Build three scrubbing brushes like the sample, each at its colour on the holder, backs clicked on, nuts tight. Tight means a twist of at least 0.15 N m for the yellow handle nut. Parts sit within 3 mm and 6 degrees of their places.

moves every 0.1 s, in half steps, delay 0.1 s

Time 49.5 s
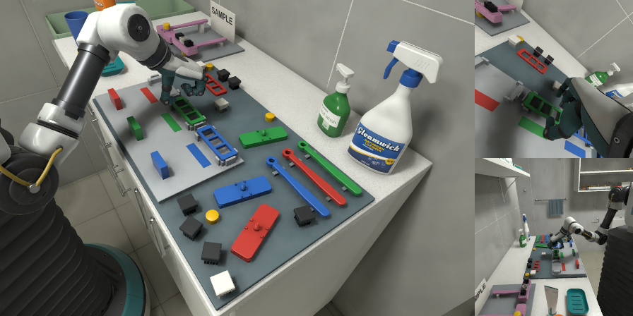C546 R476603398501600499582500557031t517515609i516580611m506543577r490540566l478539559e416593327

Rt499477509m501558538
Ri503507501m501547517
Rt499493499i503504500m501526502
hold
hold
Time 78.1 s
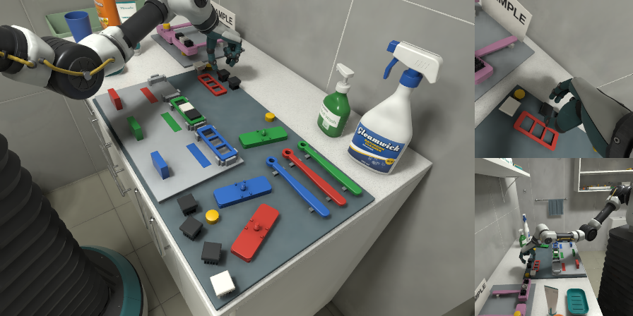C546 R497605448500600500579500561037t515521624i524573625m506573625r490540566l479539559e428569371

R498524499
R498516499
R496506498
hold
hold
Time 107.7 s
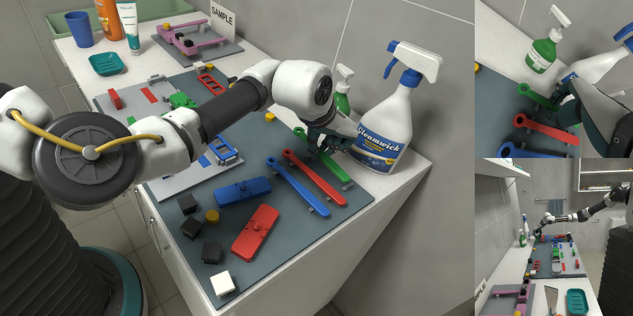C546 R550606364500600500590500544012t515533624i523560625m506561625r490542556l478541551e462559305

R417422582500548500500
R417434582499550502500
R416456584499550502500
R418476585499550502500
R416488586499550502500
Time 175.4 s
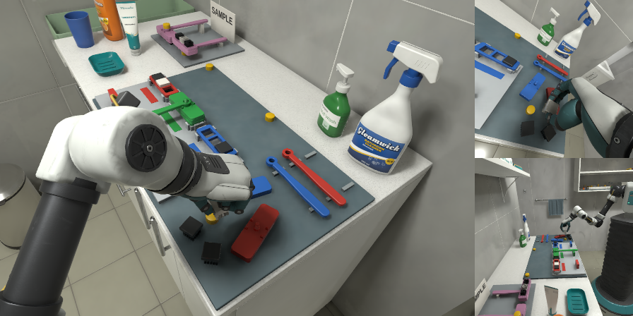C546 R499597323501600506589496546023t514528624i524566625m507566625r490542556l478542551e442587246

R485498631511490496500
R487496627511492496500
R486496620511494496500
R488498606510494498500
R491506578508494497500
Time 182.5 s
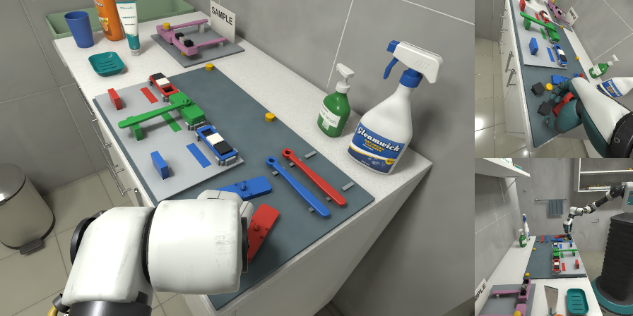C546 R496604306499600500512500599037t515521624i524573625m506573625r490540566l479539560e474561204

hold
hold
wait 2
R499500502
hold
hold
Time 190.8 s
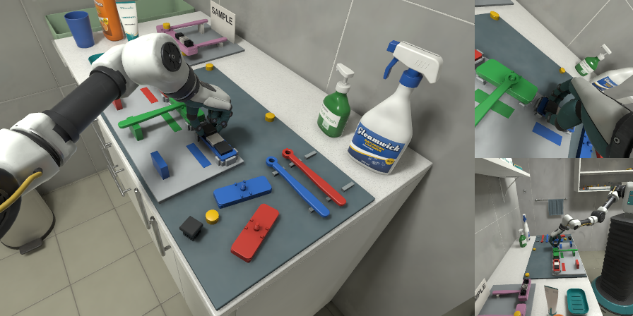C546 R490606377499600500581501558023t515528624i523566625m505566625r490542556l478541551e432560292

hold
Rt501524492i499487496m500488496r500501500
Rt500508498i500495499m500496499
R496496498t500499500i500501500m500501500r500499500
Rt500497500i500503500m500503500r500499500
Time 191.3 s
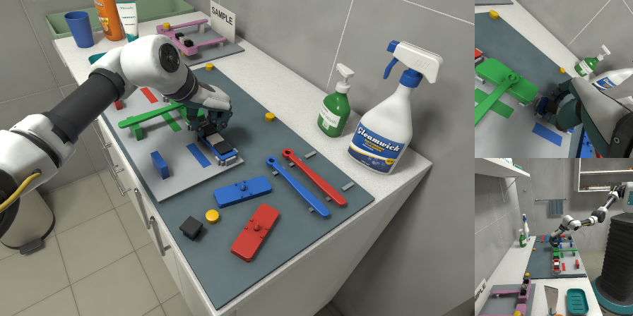C546 R491606377500600500582500558024t515528624i524566625m506566625r490543556l478541551e432560292

Rt500496500i499505500m500505500
Rt500494500i500507500m500507500r500498503l500500503
Ri500504500r500499506l500499503
Rt500497500m501502500r500499506l501498506
Ri500499500l500499504
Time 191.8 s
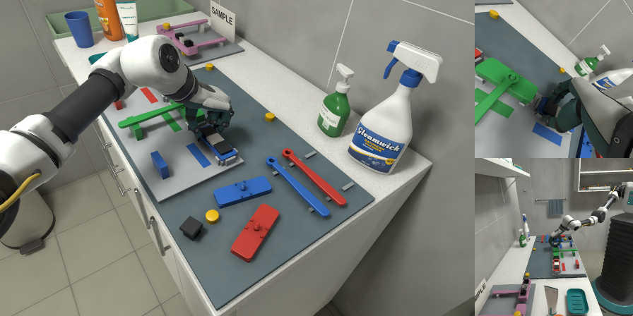C546 R491606377500600500582500558037t515521624i523574625m506574625r490540559l478541553e432560292

Rr500500502l500500503
Rm500499500r500500502l500500502
Rr500500502
Rr500500502l500500502
Rr500500502l500500501
R498490499t500495500i500506500m500506500
R499476497l501499501
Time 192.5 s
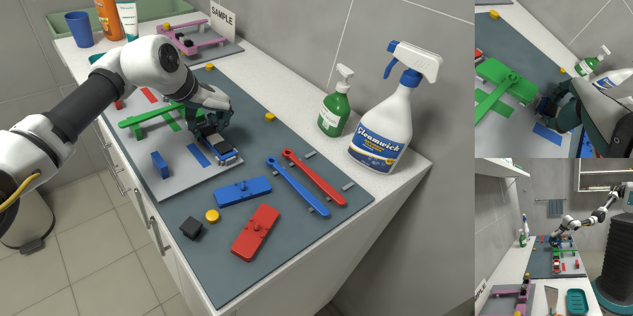C546 R490606377500600500581500558038t515520624i523573625m506573625r490540566l478540559e432560292

R503466490500492500500
R510468476500478500500
R518478458500458500500
R530488439500440500500
R535494428500426500500
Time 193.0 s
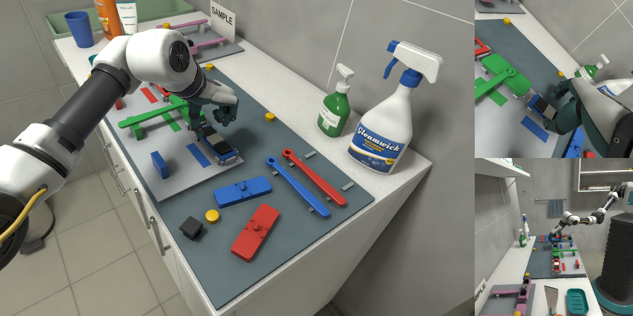C546 R494601371500600500568500574048t515515624i523579625m506579625r490540566l479539560e434565288

R538496423500420500500
R538496423501418503500
R539496421501418503500
R539496425501420503500
R535502428499426502500
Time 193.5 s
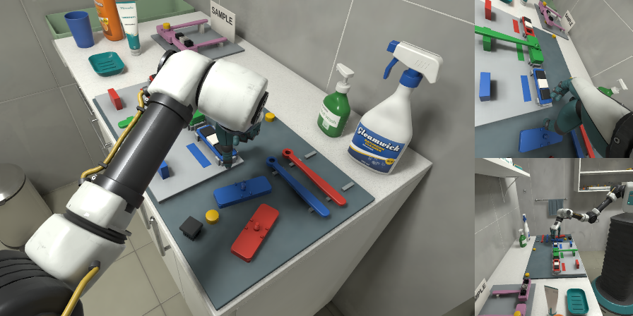C546 R504600352500600500504500600048t515515624i523579625m506579625r490540566l479539560e454570269

R529508441500438500500
R518518458502458501500
R510516476501476503500
hold
hold
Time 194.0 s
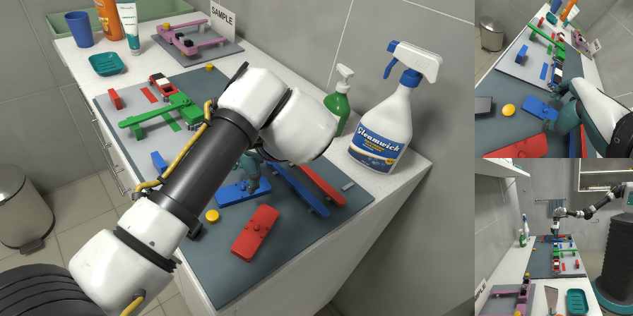C546 R510604340499600501463499593048t515515624i523579625m506579625r490540566l479539560e466563263

hold
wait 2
R497506501499500497500
R497516501
R496530500
R496540498
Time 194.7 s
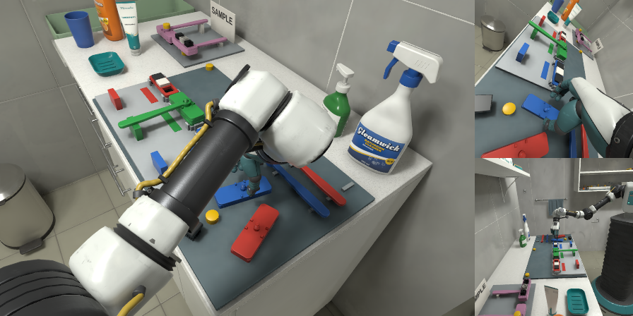C546 R510606341500600500463500593048t515515624i523579625m506579625r490540566l479539560e465563263

R496538498
R496524498
R496508498
hold
hold
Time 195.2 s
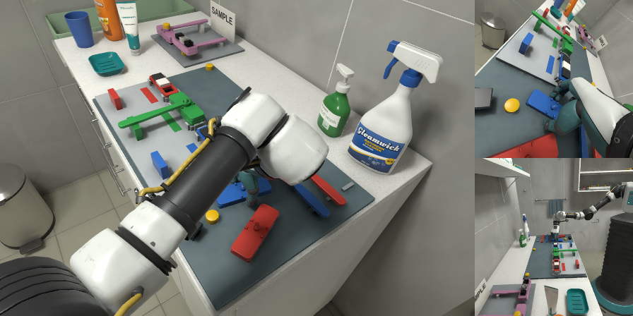C546 R510614341500600500463500593048t515515624i523579625m506579625r490540566l479539560e464564264

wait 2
Rt500512500i500488500m500488500
hold
Rt500504500i500495500m500495500
R498496499t501511498i500497499m500497498r500500499l500501499
Rt503528492i499490497m499490496r500500497l500500498
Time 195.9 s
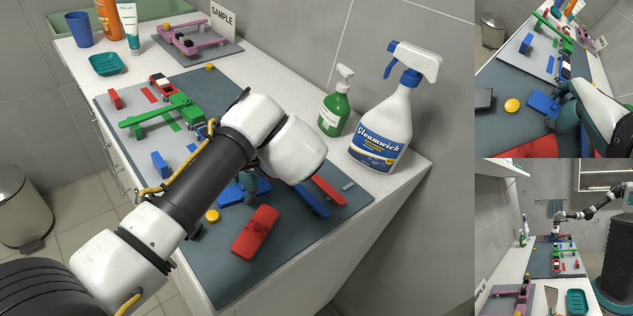C546 R510614341500600500463500593036t514520625i524571626m506571626r490540566l479539560e464564264

Rt505541484i498482495m499483493l501500497
Ri498481494m499482493r500500497l501500497
Rt504540483i498478493m499479492r500500497
Rr500500497l500500497
Rr500500497
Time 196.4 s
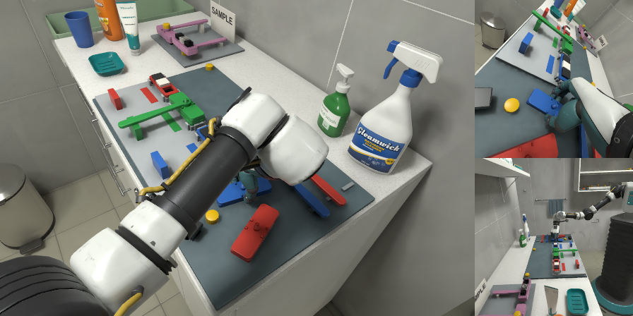C546 R510614341500600500463500593032t515524624i524572625m506572625r490540562l479539556e464564264

hold
Rt505540483r500501497l500501498
hold
hold
Rm500480492r499501498l500501498
R496494498
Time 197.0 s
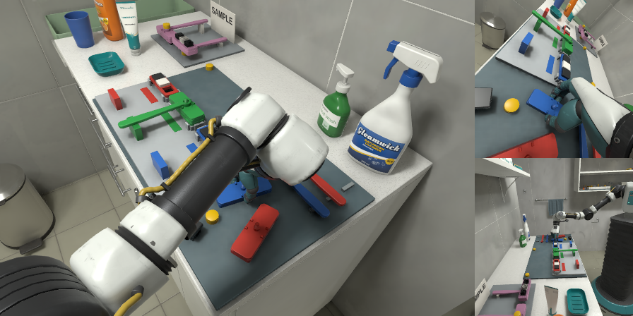C546 R510614341500600500463500593032t515524624i524571625m505572625r490541558l479540553e464564264

hold
Rt505539484i497479494r500502499l500501499
hold
hold
R494484504500508500500
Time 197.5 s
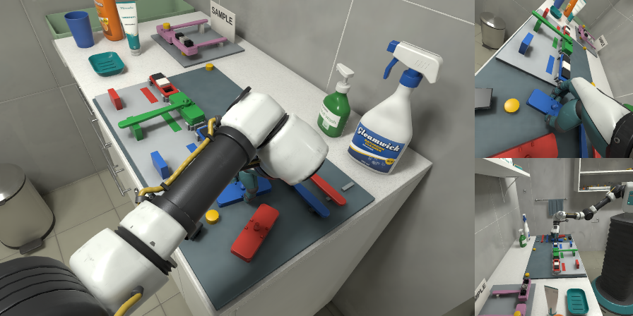C546 R510614341500600500463500593032t515524624i524571625m506572625r490543556l478542551e464564264

R489468513500518500500
R481448524500536500500
R476436535498552499500
R473440547499564497500
R469458554500570500500
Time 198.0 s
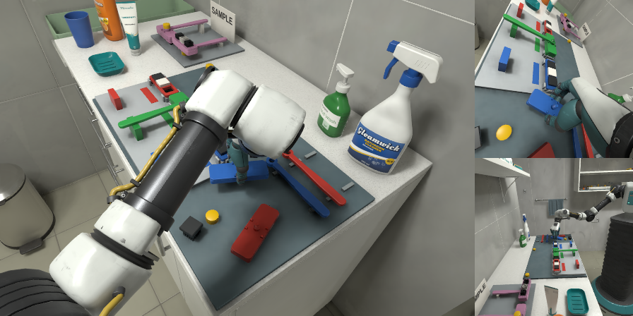C546 R507604347500600499492501600032t515524624i524571625m506572625r490543556l478542550e461568263

R468476556500572500500
R468488556500574500500
R469496554501574498500
R469498554501574498500
R471496550498568499500
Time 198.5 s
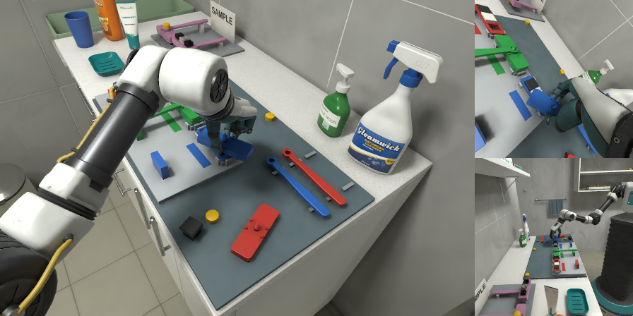C546 R499600361500600500554500584032t515524624i524571625m506572625r490543556l478542550e444571276

R473496542498560499500
R480498532499544497500
R486498520501528498500
R492496507500514500500m500481493
hold
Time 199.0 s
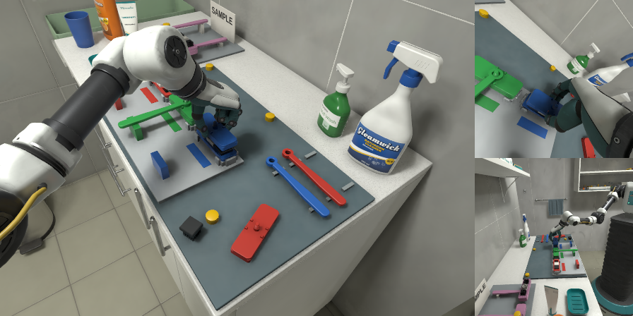C546 R495600370500600500583500556032t515524624i524571625m506572625r490543556l478542550e434564288

hold
hold
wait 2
R498502499t504538484i498480494
R496508498501500498500
R496516498
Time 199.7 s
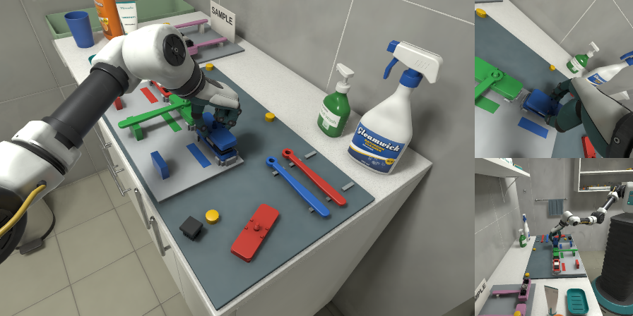C546 R495600370500600499583501555032t515524624i524571625m507572625r490543556l478542550e434564289

R496520498
R498516499
R498512499
R498508499t505537485i497480494
R497508496
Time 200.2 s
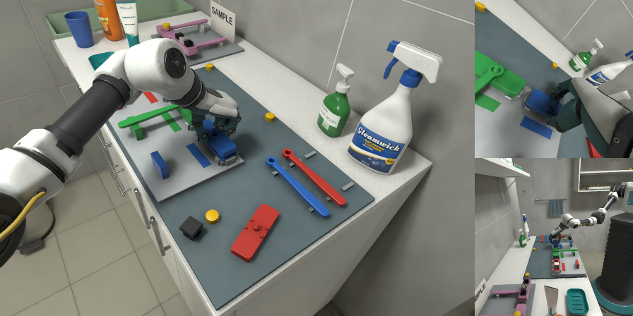C546 R495605370500600500583500555032t514524624i524571625m507572625r490543556l478542550e433565288

R497510496
R497514496
R497520496
R497524496t506538484
R497528496
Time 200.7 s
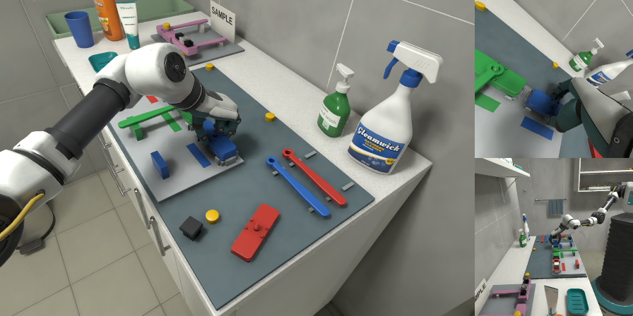C546 R495606371501600501583499555032t514524624i524571625m507571625r490543556l478542550e433565288

R497532496t506540483i497479494
R495532496
R495530496t505540483i498480494m498480493
hold
hold
R495518496
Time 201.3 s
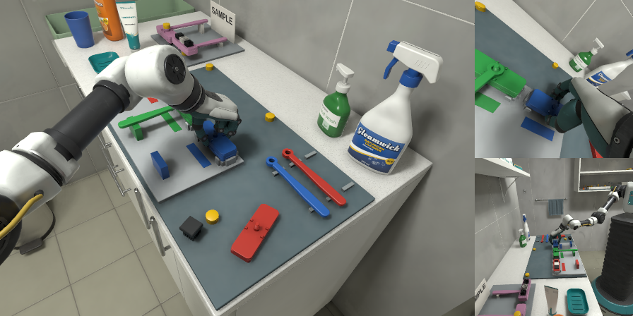C546 R495607371501600501583498555032t514524624i524571625m506571625r490543556l478542550e434565288

R495504496
R495494496
R495482496
R497474496
R498470499
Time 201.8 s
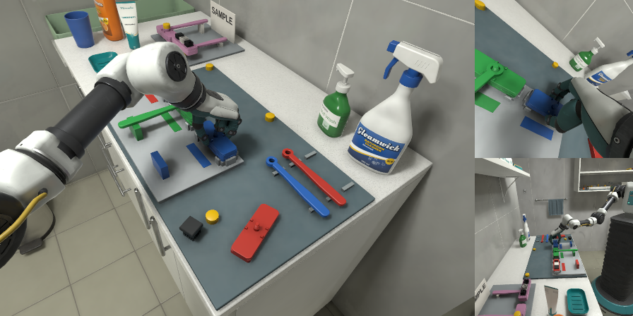C546 R495606371500600500583500555032t514524624i524571625m506572625r490543556l478542550e433565288

R498478499
hold
hold
hold
hold
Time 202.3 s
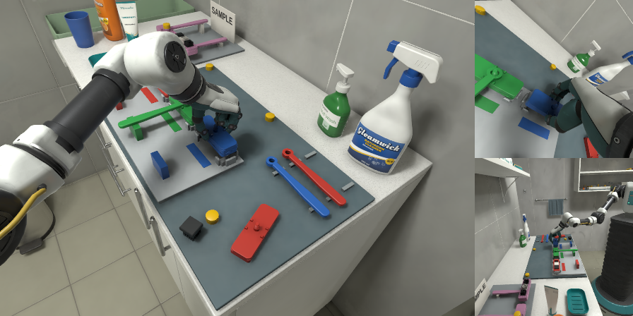C546 R495603370500600500583500555032t514524624i524571625m506571625r490543556l478542550e434564288

hold
R497504501
R497512501500498500500
R497516501
R498514499
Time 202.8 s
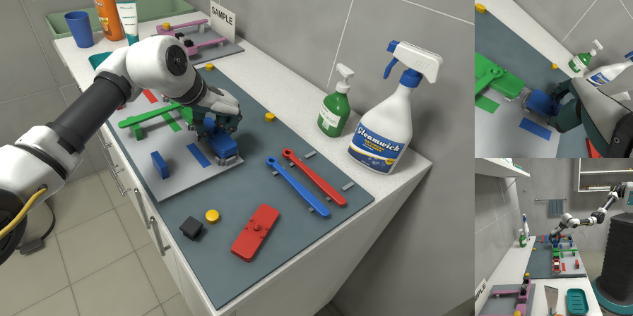C546 R495605371500600500583500556032t514524624i524571625m506571625r490543556l478542550e434564288

R496508498
hold
hold
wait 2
R497498501
hold
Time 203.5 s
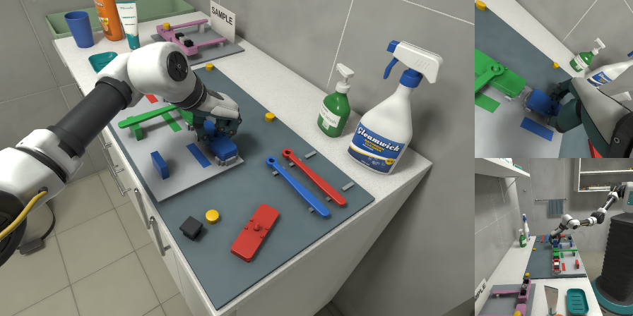C546 R495607371500600500583500556032t514524624i524571625m506571625r490543556l478542550e434564288

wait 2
Rt502521495i499490498m500490497
Rt501500500i500499500m500499500
Rt500498500i500502500m500502500
Rt500497500i500504500m500504500
Rt500492500i500509500m500509500r500499502l500499501
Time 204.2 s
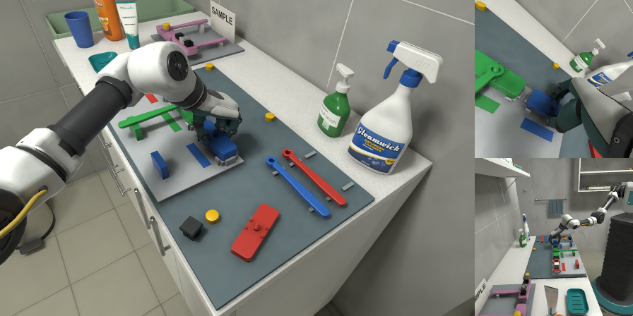C546 R495606371500600500583500556036t514521624i524572625m506572625r490543556l478542550e434564288

Rt501492500i500508500r500497503l501498505
Rt501495500i500503500m500503500r500499505l500499504
Rt501499500m500499500r500499503l501498504
Rt500501500r500501505l500499504
Rr500499505l501499504
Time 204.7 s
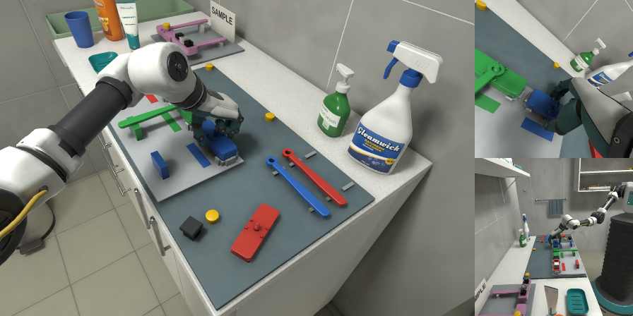C546 R495607371500600500583500556050t515514624i524579625m506579625r490541560l478540555e434564288

Rt500501500r500499505l500500504
Rl501500502
hold
hold
R496492498
R496484498
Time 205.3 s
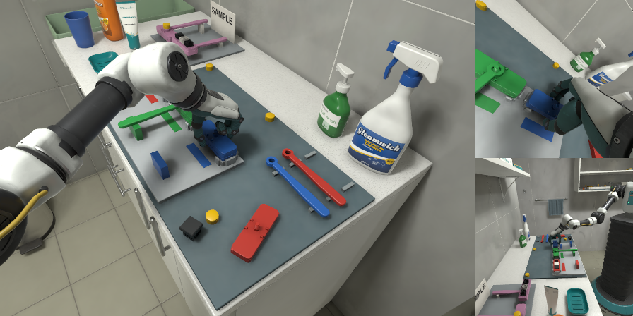C546 R495607371500600500583500556049t515515624i524578625m506579625r490540566l479539560e434564288

R496472498
R498458499
R498456499
R496464498
R496480498
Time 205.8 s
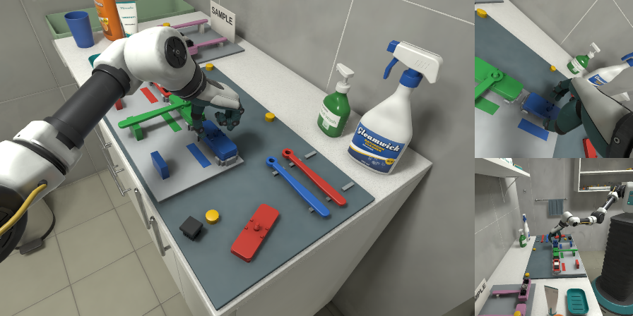C546 R495600371500600500583500556049t515515624i524578625m506579625r490540566l479539560e434563289

hold
R498494499
hold
hold
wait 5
R512494490t500512500i500488500m500488500
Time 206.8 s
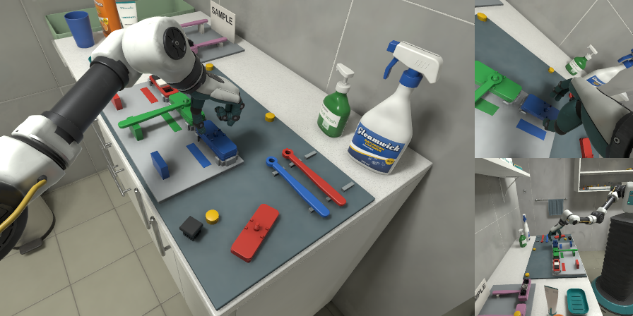C546 R495598371500600500583500556049t515515624i524578625m506579625r490540566l479539560e434563289

R529494477t501510499i499495500m500495499r500500499l500500499
R561496457t500503500i500497500m500497500r499500500l500501500
R587498440t500503500i500496500m500496500r499500500l500500501
R609496429502500501500m500496500r500500501l500500501
R616498423m500495500
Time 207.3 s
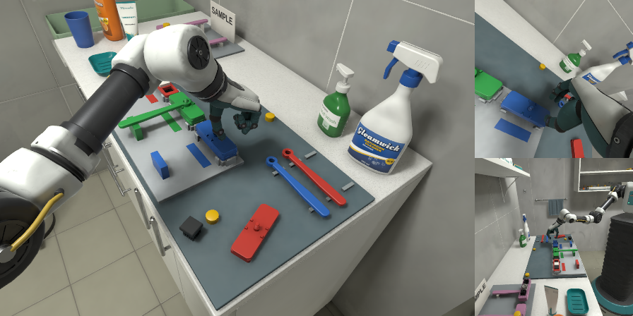C546 R507598364500600500583500556035t515522624i524572625m506572625r490540566l479539559e442564285

R610508425t500506499i499497499m500497499r501500500l500500499
R598520432t502521494i498490497m500490496r500500497l500500498
R571528450t500506499i500497499m500497499r500500499l500500499
R545526468t501513496i499493498m500494498r500501498l501500498
R519516485t499489503i501506502m500505503r500500502l501500501
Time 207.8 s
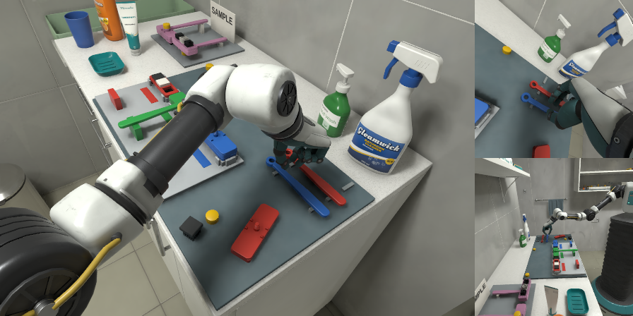C546 R533602346499600500583500556008t516538621i523561623m506562623r490540565l478539559e458562275

hold
Ri501506502
R496496498
hold
hold
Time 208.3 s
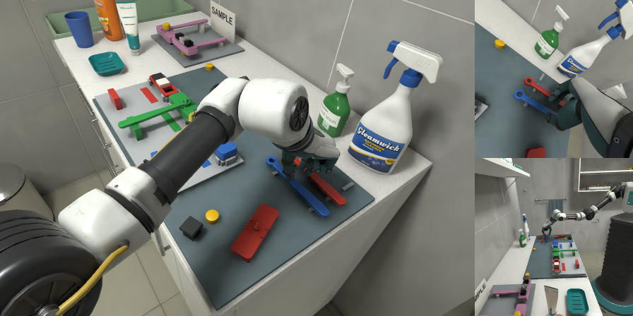C546 R536604344500600500583500556024t515527624i524567625m506566626r490540566l479539559e459561274

R496504498
R496514498
R496530498
R496538498
R496532498
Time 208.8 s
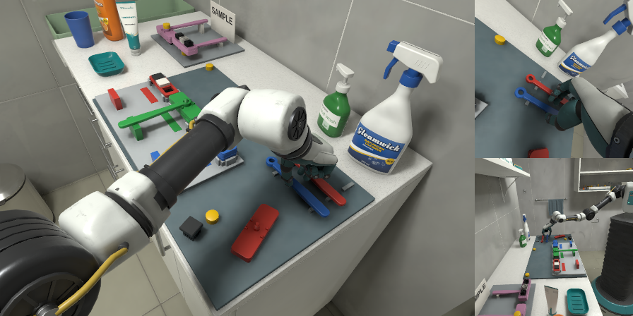C546 R536609344500600500583500556024t515527624i524567625m506566626r490540566l479539559e459562274

R496520498
R498508499
hold
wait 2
Rt500505500i500495500m500494500
hold
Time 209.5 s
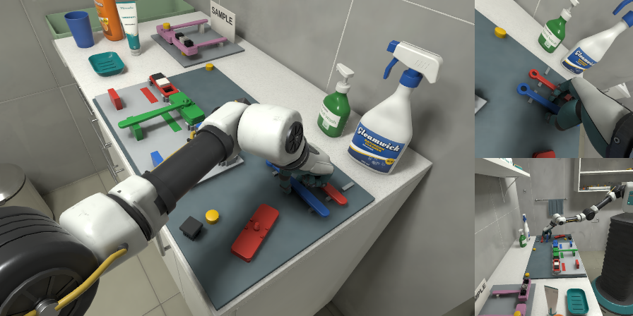C546 R536614344500600500583500556024t515527624i524567625m506566626r490540566l479539559e458561275

Rt500505500i500495500m500494500
Rt500504500i500494500m500494500
Rt500499500i500495500m500499499
Rt500501500i500498500m500498499
Rt501510497i499497498m500495497r500500498l500500499
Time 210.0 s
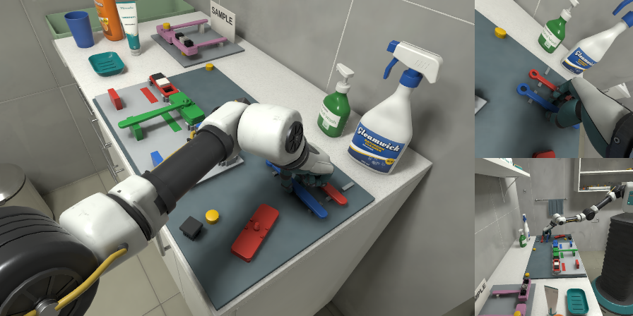C546 R536614344500600500583500556015t515530625i524560626m506560626r490540566l479539559e458561275

Rt502519494i499494497m499492497r500500497l500500497
Rt502524491i498491496m499489495
Rt502522492r500500497l501500497
Rt502521493r500500497l501501497
R496494498r500500497
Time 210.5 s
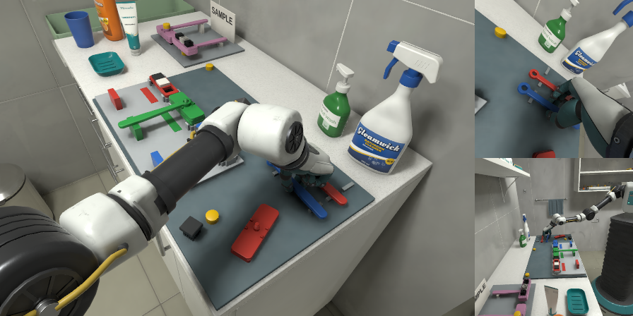C546 R536614344500600500583500556012t515533624i523560625m506560625r490540563l479539557e458561275

Rr500500497l500500498
Rt501520493r500500497l500500498
hold
hold
R495484491500508500500r500501498l500501499
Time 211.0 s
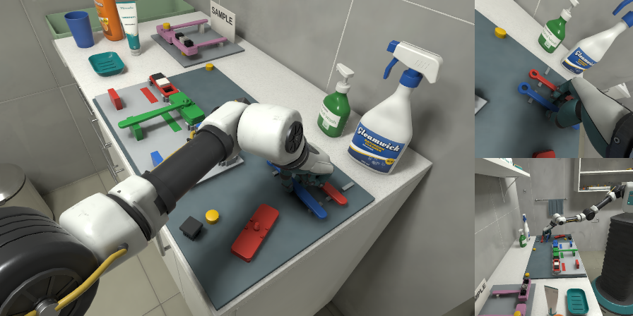C546 R536614344500600500583500556012t515533624i523560625m506560625r491540559l479540553e458561275

R494468481500518500500
R490442466498536499500
R485426453498552499500r499501499l500501499
R484426443500564500500
R482438438500572500500
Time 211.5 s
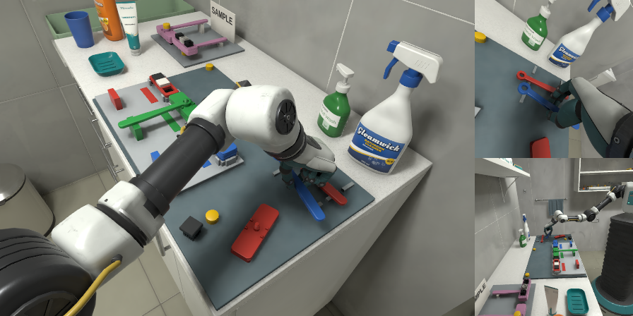C546 R535604338500600500594500535012t515533624i523560625m506560625r490541557l479541552e457566271

R481460435498574499500r500502499
R481480435498576499500
R481494435499576502500
R483496436499576502500
R483496438497570501500
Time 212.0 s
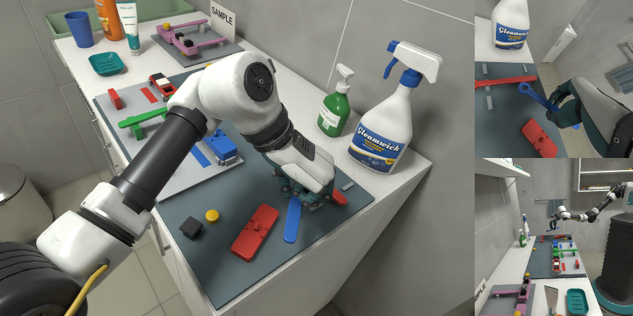C546 R531596322500600501596500471012t515533624i523560625m506560625r490543556l478542551e455568270

R485496444498562499500
R487496458498546499500
R491496473497528501500
R495496488499514502500
hold
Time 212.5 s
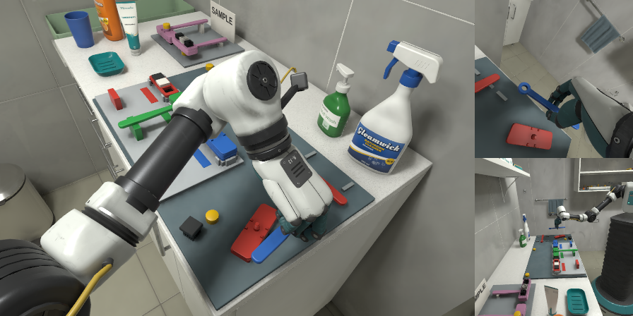C546 R528596310500600500572500431012t515533624i523560625m506560625r490543556l478542551e456567270

R496496498
hold
hold
B501502500
B504509498
B509518496
